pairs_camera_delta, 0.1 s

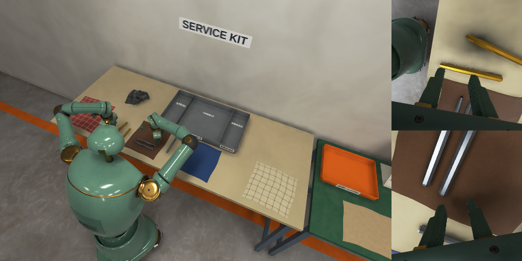R -258 64 1509, -6 62 78, -25 -77 59, 31. L -540 -2 1451, -7 61 79, 38 -72 59, 36. Base. Camera 1287, 7 -62 -78

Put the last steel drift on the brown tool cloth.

R: position x=+18 y=+0 z=-1 rotation rx=+0.6 ry=-5.6 rz=-7.0 | L: position x=+0 y=+0 z=+0 | base forward=+0 left=+0 turn_left=+0.0
